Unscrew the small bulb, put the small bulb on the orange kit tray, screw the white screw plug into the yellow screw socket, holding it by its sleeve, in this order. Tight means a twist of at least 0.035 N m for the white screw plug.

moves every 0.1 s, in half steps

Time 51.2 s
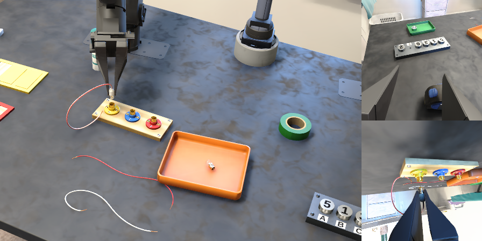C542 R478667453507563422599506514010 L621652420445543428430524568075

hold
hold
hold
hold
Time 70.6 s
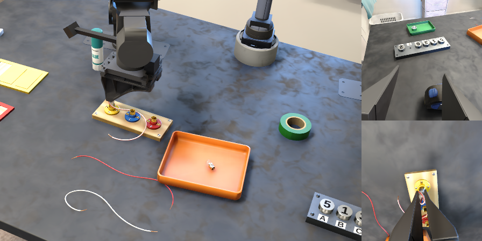C542 R477669453499600500537500593010 L621652420445543428430524568075

R501502504500626500500
R503502503500628500500
R503502503498628501500
R505502502498628501500
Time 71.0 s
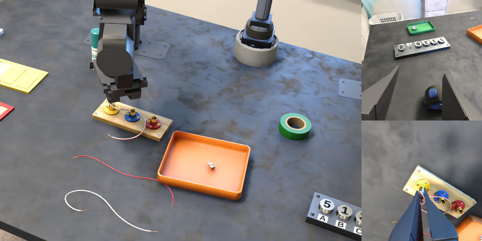C542 R478669454498600500595501532010 L621652420445543428430524568075

R505502502500628500500
R505502502500628500500
R504504500500628500500
R504504500500628500500
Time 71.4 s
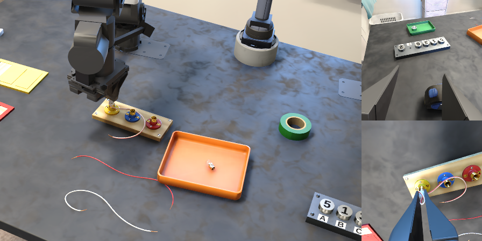C542 R479669454499600501585501447010 L621652420445543428430524568075

R504504500500628500500
R504504500500628500500
R504504499500626500500
R504504499501628502500
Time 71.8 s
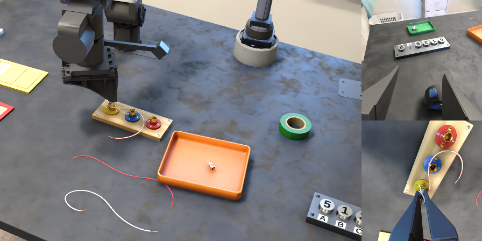C542 R480669454500600501515501401010 L621652420445543428430524568075

R503504497501624502500
R499504498500602500500
R497502499500572500500
R497502499501542502500
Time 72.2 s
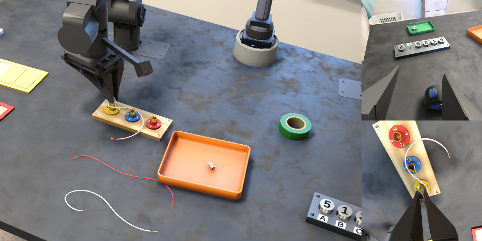C542 R480669453501600501448502415010 L621652420445543428430524568075

R496502500499522503515
hold
R498502501
hold
R497500499501500502500
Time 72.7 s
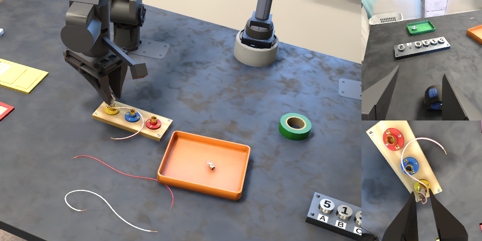C542 R480670453501600501441502419025 L621652420445543428430524568075

R496500500501480502500
R498500501500452500500
R498500501500418500500
R494500502498392501500
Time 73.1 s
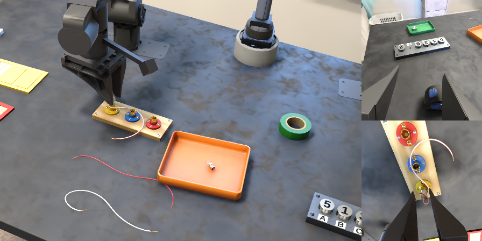C542 R480670454500600502468502405025 L621652420445543428430524568075

R494500500498376501500
R494500500500372500500
R490500497500374500500
R493500498500372500500
